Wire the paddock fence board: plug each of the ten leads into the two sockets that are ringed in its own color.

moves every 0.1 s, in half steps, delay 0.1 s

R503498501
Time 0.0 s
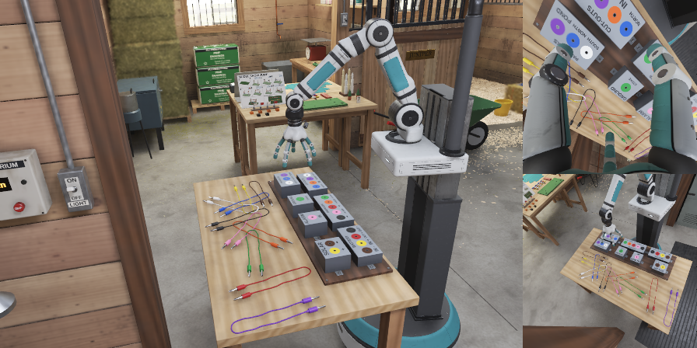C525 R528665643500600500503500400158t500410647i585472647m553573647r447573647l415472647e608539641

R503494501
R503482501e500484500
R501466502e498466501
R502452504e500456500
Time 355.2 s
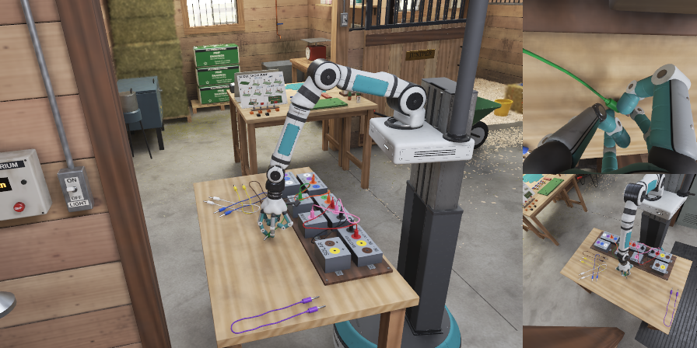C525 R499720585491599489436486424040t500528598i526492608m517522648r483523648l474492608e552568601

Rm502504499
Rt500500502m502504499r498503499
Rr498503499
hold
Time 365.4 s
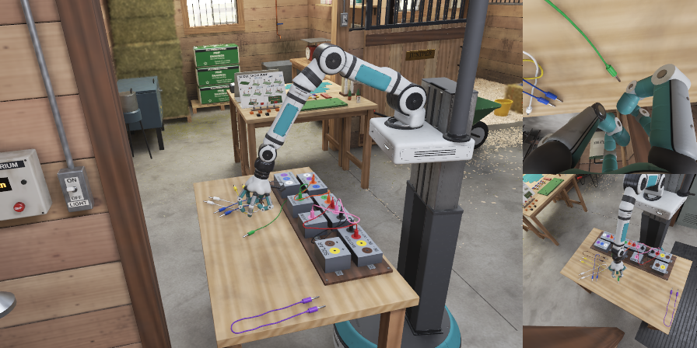C525 R479699589467594493433471432049t500528600i526492608m521528646r480528647l474492608e557556604

R507506501498498510500
R506504504499498507500
R503504507499500507500
R501506508499500507500
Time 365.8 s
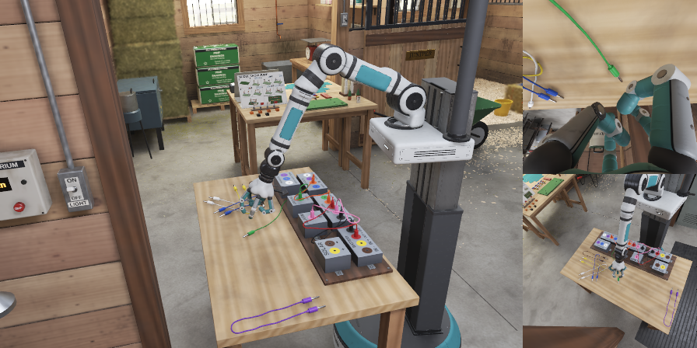C525 R480700590461592493436467431049t500528600i526492608m521528646r480528647l474492608e557556604

R504506505498498505500
R505506502493498505500
R503508503485498506500
R504512505479496507500
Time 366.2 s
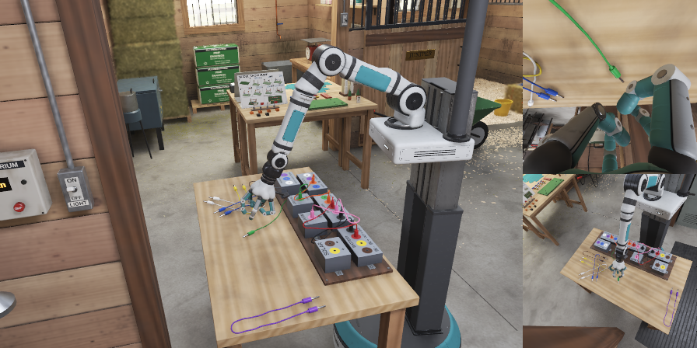C525 R480702590456589491438462431049t500528600i526492608m521528646r480528647l474492608e556557605

R507518506472496506500
R509522505467496504500
R504518505467496499500
R503516503467496495500
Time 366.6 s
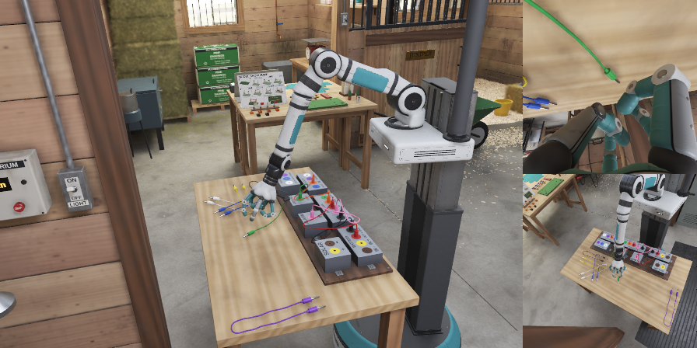C525 R480706590454584472441447439049t500528600i526492608m521528646r480528647l474492608e552562613

R503510503478496494500
R503504503490498498500
hold
hold
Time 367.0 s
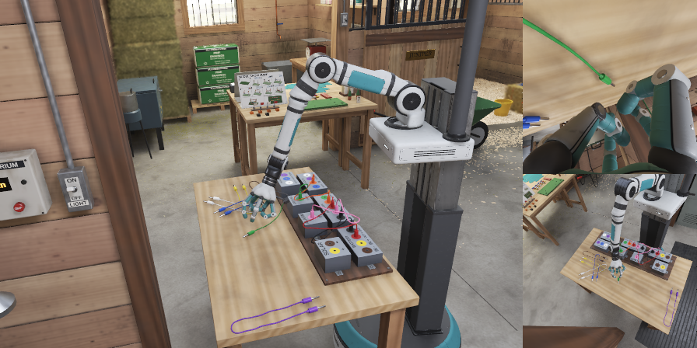C525 R481708590457581460441441445049t500528600i526492608m521528646r480528647l474492608e551565616

R503530501
R503562501
R501564502
R501546502
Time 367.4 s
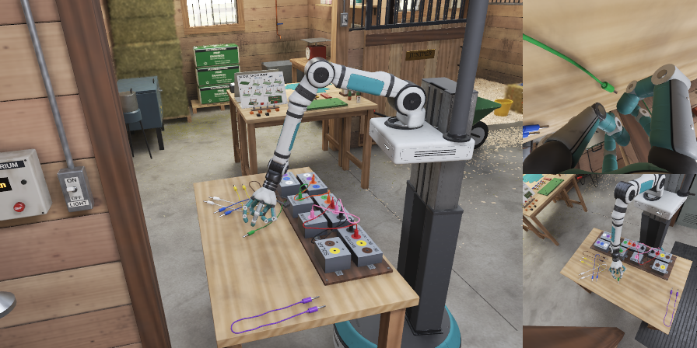C525 R481715590457581460440441445049t500528600i526492608m521528646r480528647l474492608e549571616

R503530503
R503520503
R501508502
hold
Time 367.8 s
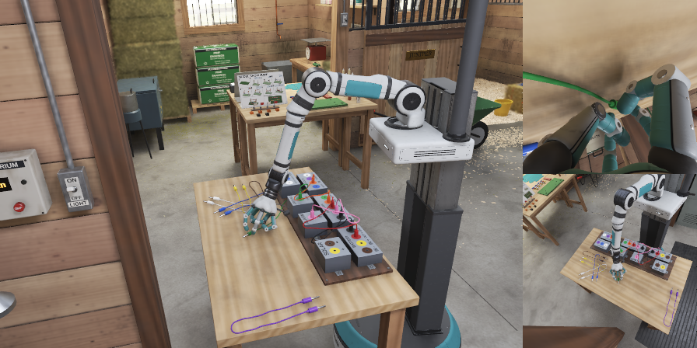C525 R481723590457581460441441445049t500528600i526492608m521528646r480528647l474492608e547578616

hold
Rm497496501r503495501
hold
Rm497496501
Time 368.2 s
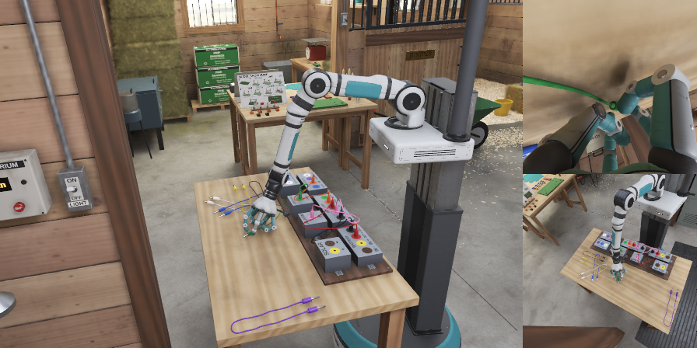C525 R481724590457581460441441445046t500528600i526492608m519526647r482525648l474492608e547579616

Rm497496501r503495501
Rm497496501r503495501
Rm497496501r503496501
Rm496495500r505494499
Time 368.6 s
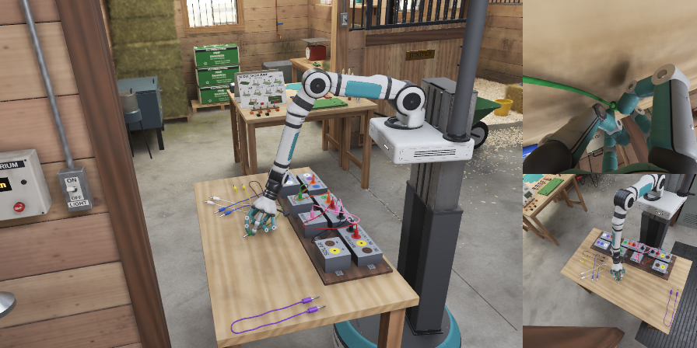C525 R481724590457581460441441445039t500528600i526492608m516523648r484521649l474492608e547579616

Rt500500499m496494499r505493498
Rm495493498r505494498
Rm495494498r506493497
Rt500500501m494494498r507493497
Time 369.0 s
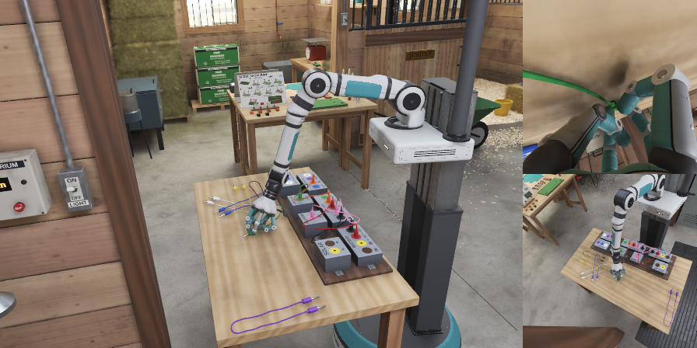C525 R481723590457581460441441445032t500528599i526492608m514517648r487516648l474492608e547579616

Rm492495498r509494496
Rm490496497r510494495
Rm487495495r512494494
Rm485495494r513495494
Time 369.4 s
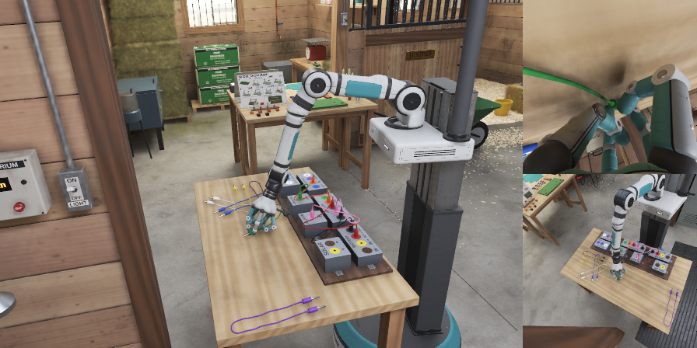C525 R481723590456581460441441445029t500528601i526492608m514516649r488513648l474492608e547578616

R503496503
R503490503
R503478501
R503464501501502502500
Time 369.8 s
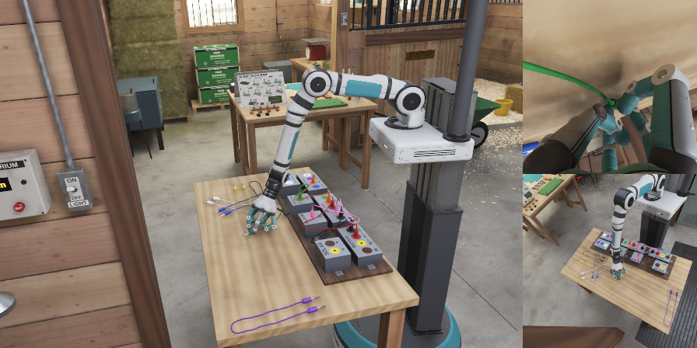C525 R481721590457581460441441445027t500528600i526492608m513515648r489511647l474492608e547576616

R500438500508510499500
R502416499514520496500
R503400497515526495500
R504404498514524496500r513499496
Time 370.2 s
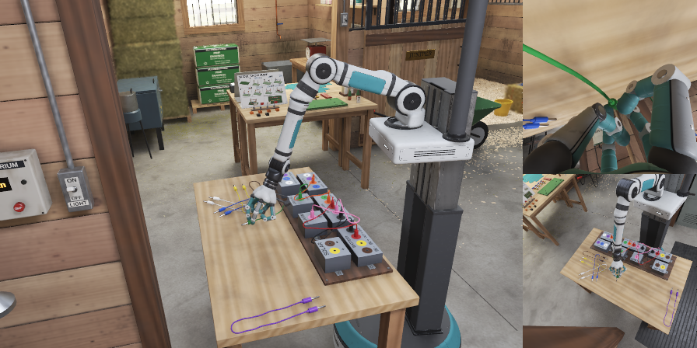C525 R481705590454584473433447449027t500528601i526492608m513515648r489511646l474492608e554560611

R502440499508516499500
R503480501t500500499
hold
hold
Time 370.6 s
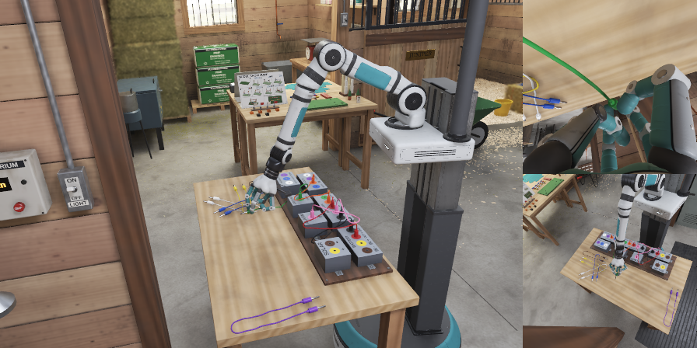C525 R481697590453586479429449452027t500528600i526492608m513515648r489511647l474492608e557553609

hold
hold
R501468502
R501438502
R503426503
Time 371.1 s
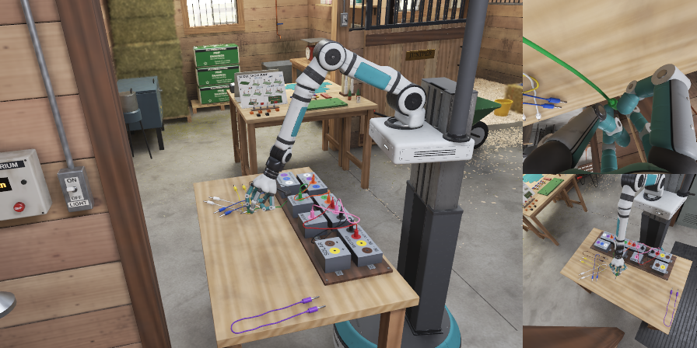C525 R480693590453585479429449452027t500528600i526492608m513515648r489511647l474492608e560548610

R503430503
R501430502
R503434501
R503460503
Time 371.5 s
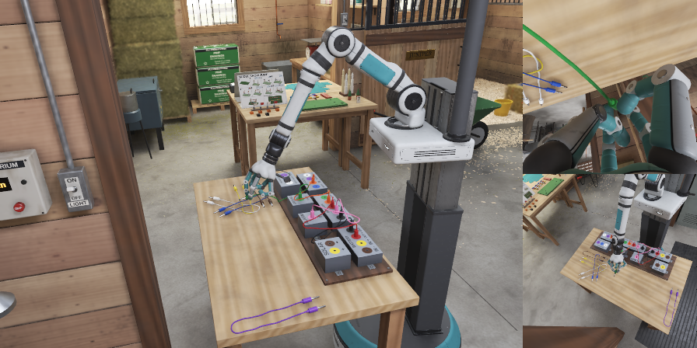C525 R481678590453585479429449452027t500528600i526492608m513515648r489511647l474492608e568538610

hold
hold
R503498501
hold
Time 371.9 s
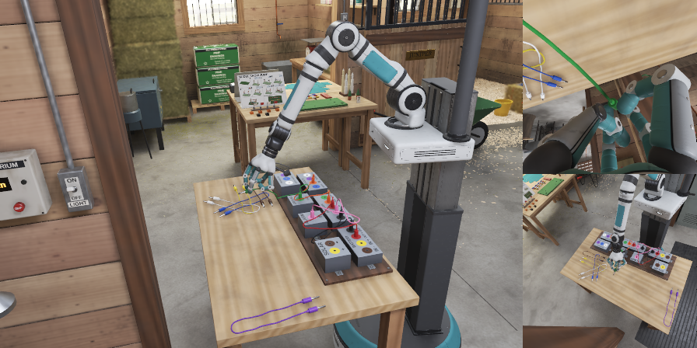C525 R481675590453586479429449452027t500528600i526492608m513515648r489511647l474492608e569537611

B499499500
B493494500
B482485500
R505496507500500500500 B471476500
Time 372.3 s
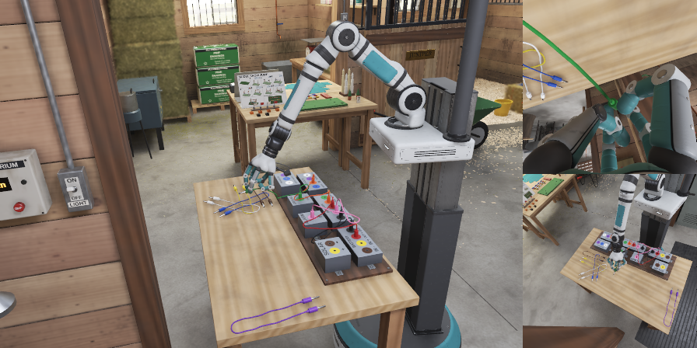C525 R482675591453586479429449452027t500528600i526492608m513515648r489511647l474492608e572537614

B464470500
B463468500
B467471501
B476479501
